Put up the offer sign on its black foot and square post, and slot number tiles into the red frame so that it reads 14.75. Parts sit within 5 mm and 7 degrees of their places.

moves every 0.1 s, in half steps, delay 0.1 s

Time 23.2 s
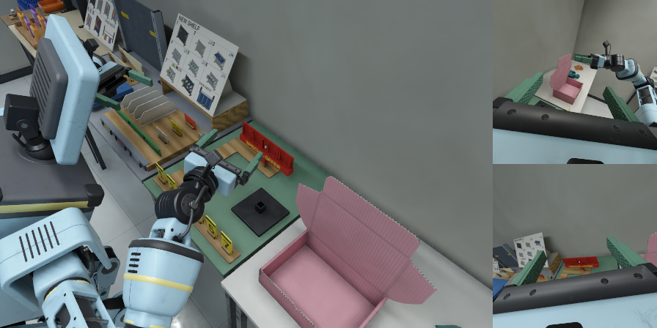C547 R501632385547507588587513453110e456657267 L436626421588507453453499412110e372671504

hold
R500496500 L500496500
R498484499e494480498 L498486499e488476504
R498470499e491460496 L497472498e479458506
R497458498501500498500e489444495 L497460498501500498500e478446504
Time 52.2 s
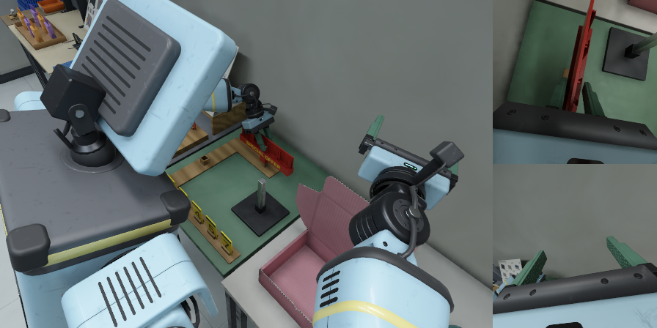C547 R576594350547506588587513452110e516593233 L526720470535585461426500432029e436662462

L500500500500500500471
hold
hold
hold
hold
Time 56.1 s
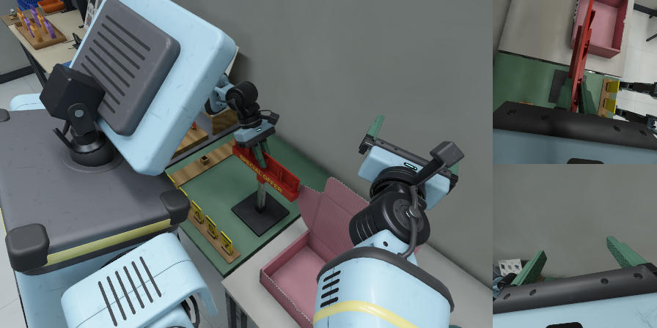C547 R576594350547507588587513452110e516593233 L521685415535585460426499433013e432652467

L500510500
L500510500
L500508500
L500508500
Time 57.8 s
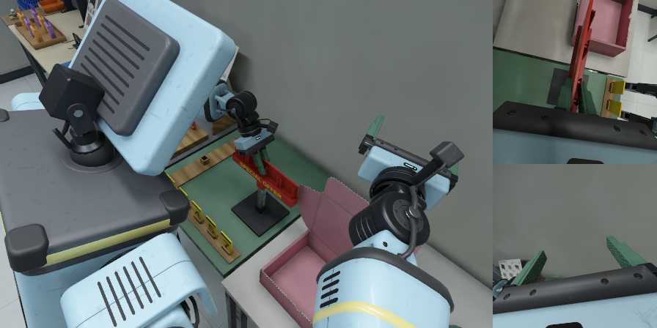C547 R576594350547506588587513452110e516593233 L521692415535585460426499433013e431656466

hold
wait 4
L500500500500500500539
hold
hold
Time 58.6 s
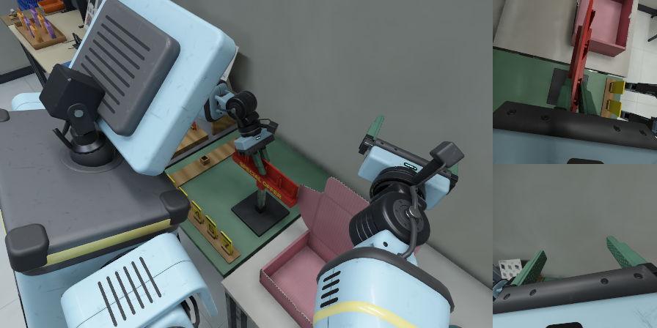C547 R576594350547506588587513452110e516593233 L521692415535585460426499433027e431656466

hold
hold
hold
L500496500
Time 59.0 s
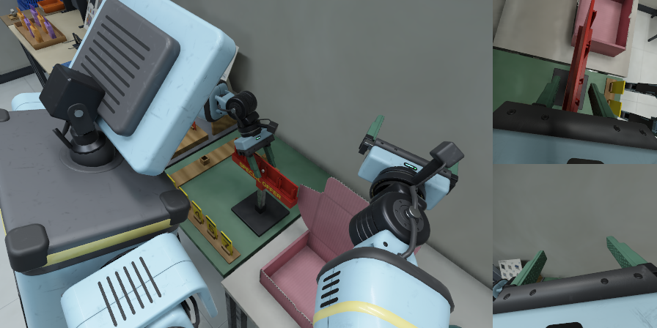C547 R576594350547506588587513452110e516593233 L521692415535585460426499433052e431656466

L499486502
L497468503500500500492
L497448503
L496438502500502500491
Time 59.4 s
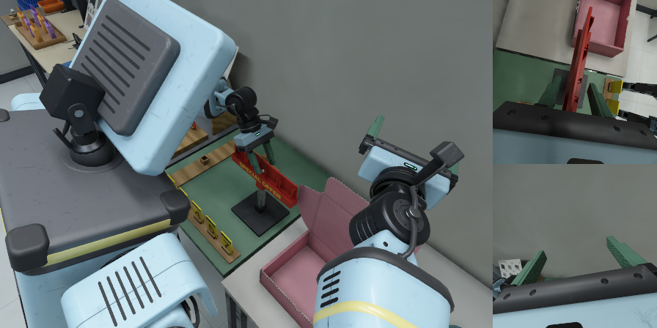C547 R576594351547506588587513452110e516593233 L521686416535585460426499433044e431653467

L496440502
L497452503
L499468502
L499484502
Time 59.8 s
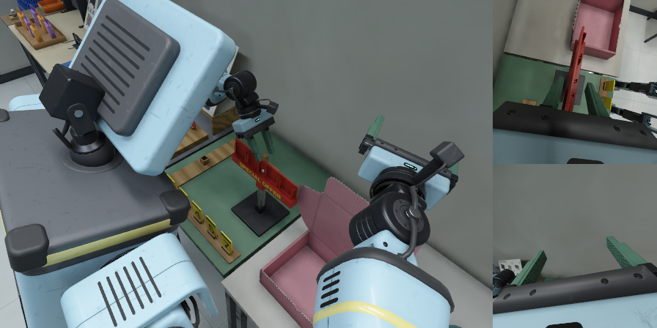C547 R576594350547506588587513452110e516593233 L521676416535585460426499433039e432648467

hold
L500498500
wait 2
B496500500
B483500500
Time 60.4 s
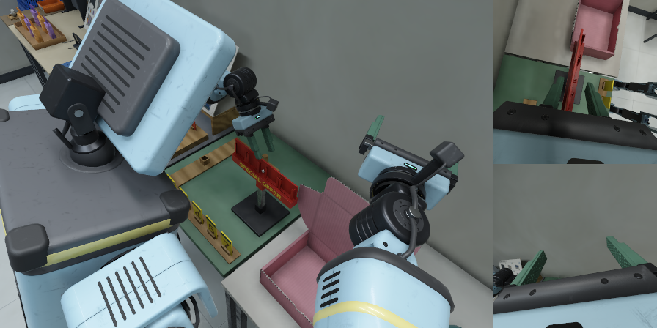C547 R576594350547506588587513452110e516593233 L520674416535585460426499433039e432647468

B467500500
B455500500
B452500500
B458500500
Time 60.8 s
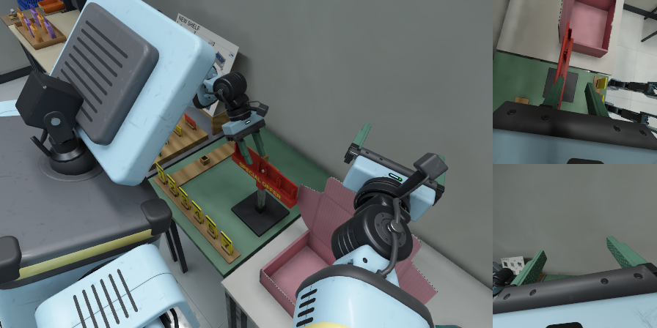C547 R566594344547507588587513452110e506593226 L511674409534585460425499433039e422647460

B471500500
B488500500
hold
hold
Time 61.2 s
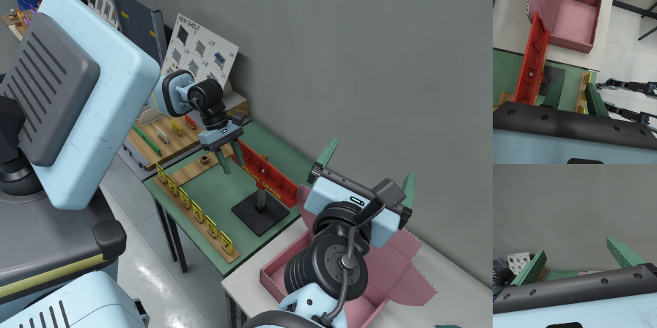C547 R554593335547506588587512452110e495593218 L499674401535585460426499433039e411647453

L495510503 B499500500
L480516501
L464530505
L454546513502500501500
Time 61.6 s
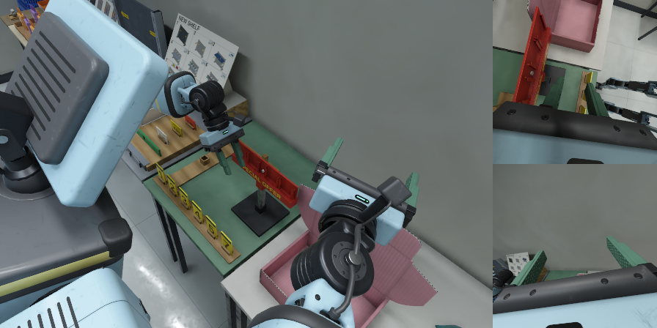C547 R555594336547507588587513452110e495593218 L498676402535585460425499433039e409648453

L447564518
L440568517
L433568516502498501500
L432568518
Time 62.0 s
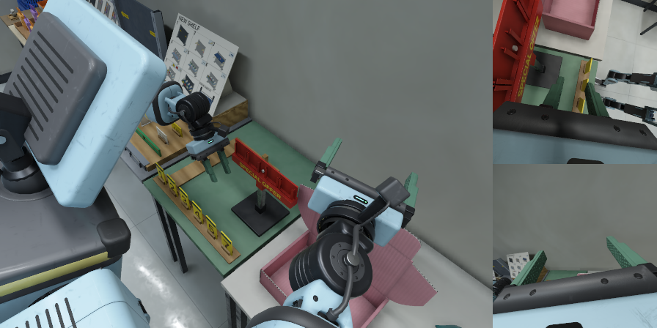C547 R555594336547507588587513452110e495593218 L487689405534585460426499433039e397654456

L433572519502500501500
L437572517
L440572514500500503500
L447572512
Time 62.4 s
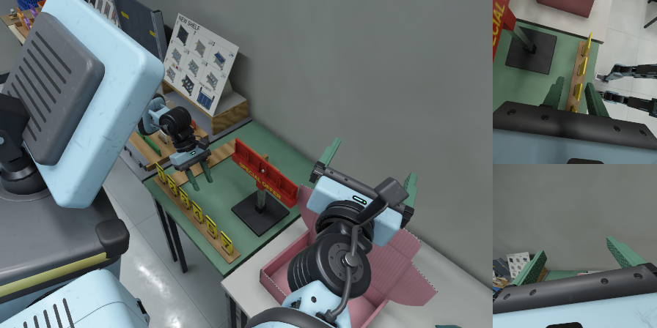C547 R555594336547507588587513452110e495593218 L472704409534586462426499433039e380659457

L465566507
L484558500e488512495
L497542497
L500524497
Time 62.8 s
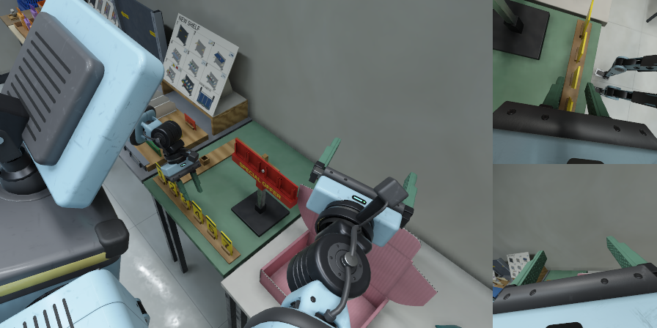C547 R555594336547506588587513452110e495593218 L464718410533586462426499433039e373662456

L500512497
hold
hold
hold
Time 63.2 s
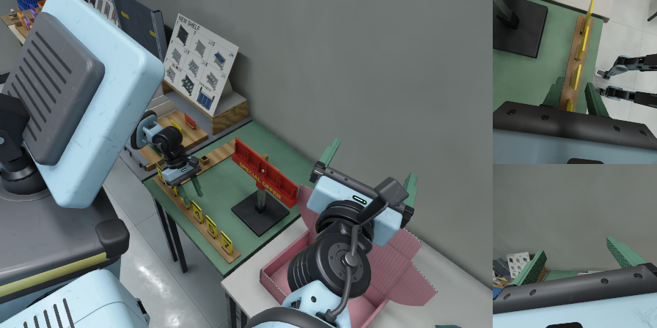C547 R555594336547506588587513452110e495593218 L464722410533586462426499433039e373663456

L504506495502500501497
L505516488503500500485
L507530482
L511536481500500500494
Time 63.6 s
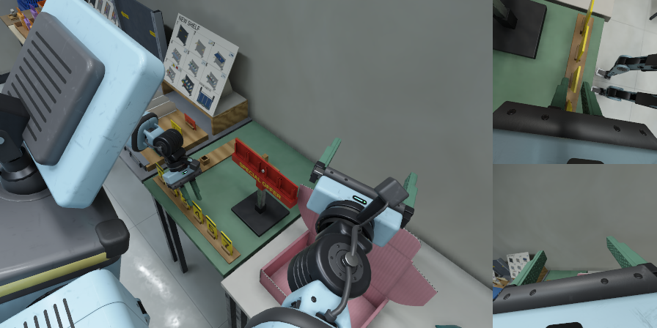C547 R555594336547507588587513452110e495593218 L465725408533587463426499433024e375665455

L512530484
L508520491
L504510495
hold
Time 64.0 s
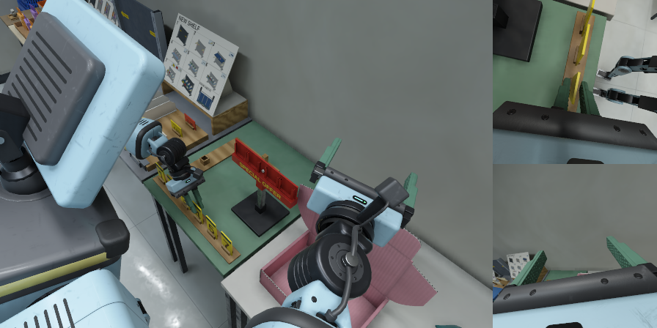C547 R555594336547507588587513452110e495593218 L467730405533587462426499433018e377668454

hold
L500500500501500498482
hold
hold
hold
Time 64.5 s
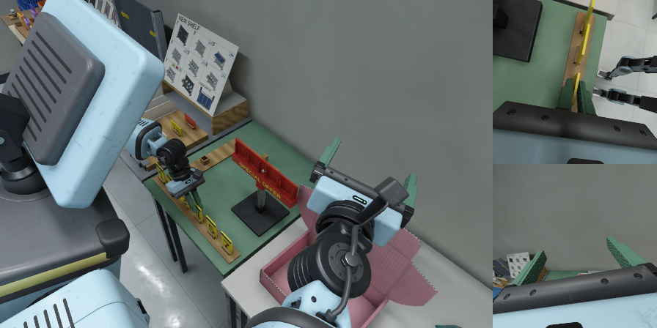C547 R555594336547506588587513452110e495593218 L467730405534587463426500433004e377668454

hold
hold
L500488500
L500472500
L500448500
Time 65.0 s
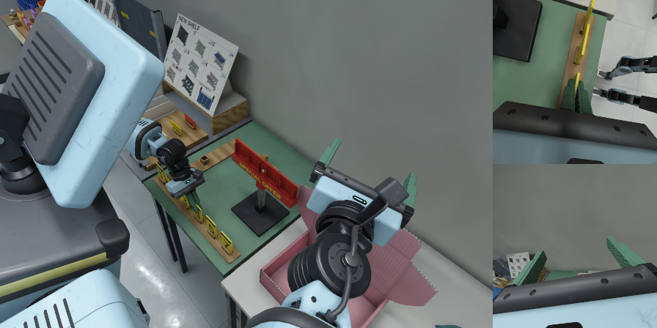C547 R555594336547507588587513452110e495593218 L467729405534587463426500433003e377668454

L502428501
L510416504
L519412503
L530410505e532464512
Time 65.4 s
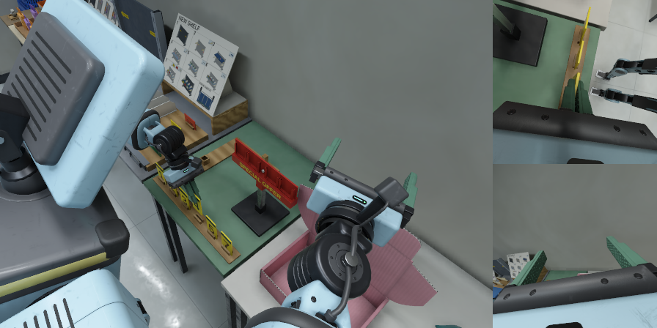C547 R555594336547506588587513452110e495593218 L467715406534587463426500433003e377663456

L542412510
L553416515
L562420514497500500500
L566422515
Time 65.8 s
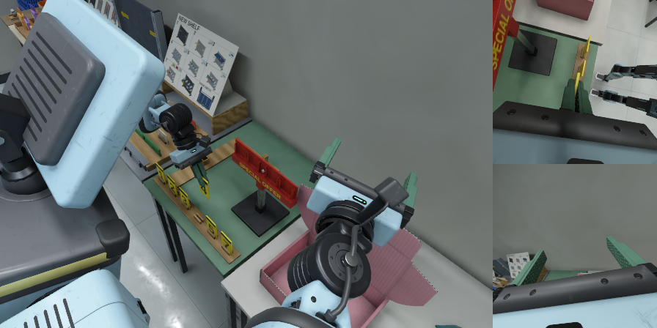C547 R555594336547506588587513452110e495593218 L476696408533587463426500433003e386656458

L571422516
L571422516
L569424518
L570434524
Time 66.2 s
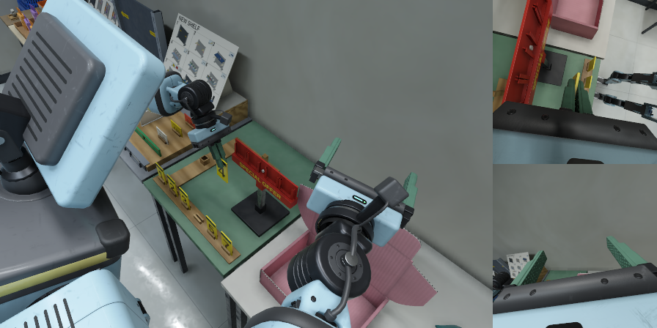C547 R555594336547507588587513452110e495593218 L491679411533586462426499433003e401649456

L570446532
L564466537
L555484537
L538494530
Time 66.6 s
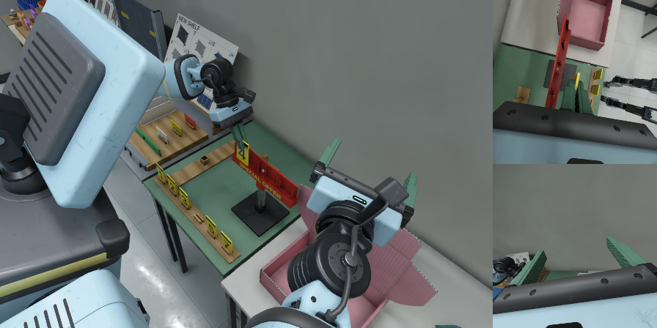C547 R555594336547507588587513452110e495593218 L506667417533586462426499433003e415643451

L523498520
hold
L503502503
hold
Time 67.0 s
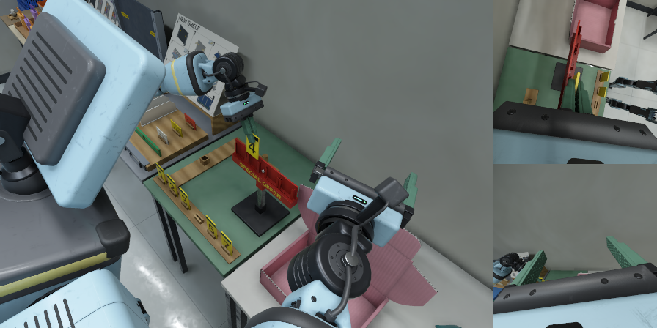C547 R555594336547507588587513452110e495593218 L512666422533586462426499433003e420641449

hold
hold
L500504503
L503506505
L506508505501500498500
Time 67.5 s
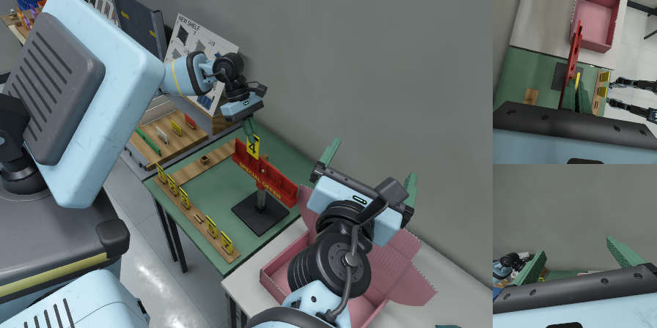C547 R555594336547506588587513452110e495593218 L512667422533586462426499433003e420641449

L505510504
L503510503
L503508503
L502510501
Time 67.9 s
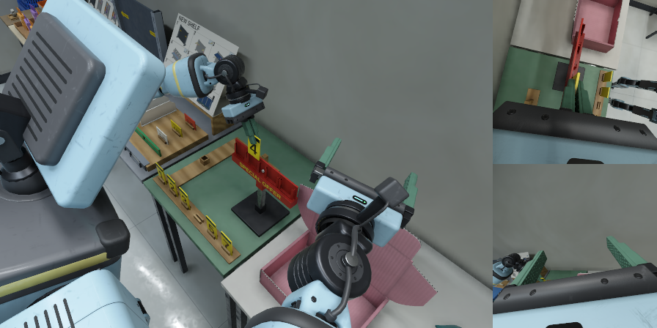C547 R555594336547507588587513452110e495593218 L513669423534586463426500433003e420642449

L502512501
L502512501
L500510500
L500510500
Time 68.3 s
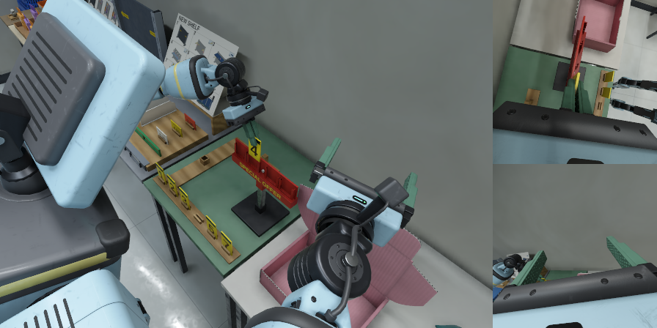C547 R555594336547507588587513452110e495593218 L513671423534586463426500433003e420643449

L500510500
L500512500
L500510500
L500510500
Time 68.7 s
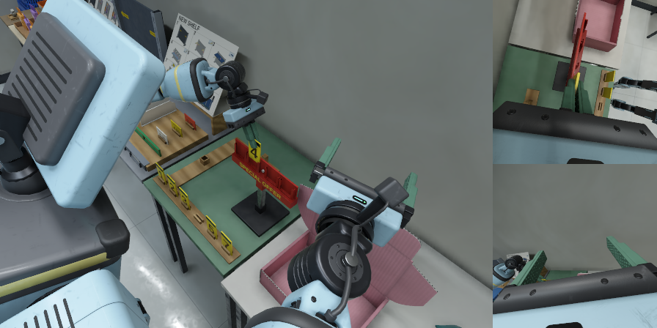C547 R555594336547506588587513452110e495593218 L513674423534586463426500433003e419645449

L500512500
L500512500
L500510500
L500510500
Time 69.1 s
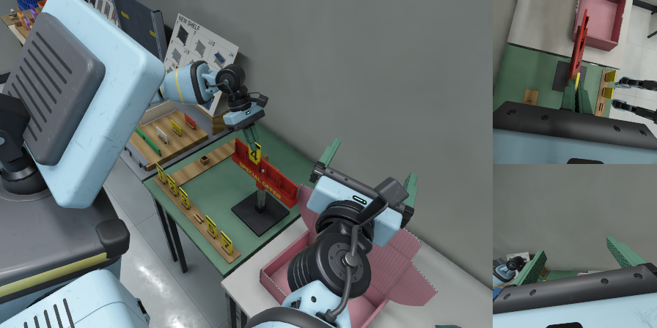C547 R555594336547507588587513452110e495593218 L513676423534586463426500433003e419646449

L500512500
L500512500
L500510500
L500510500
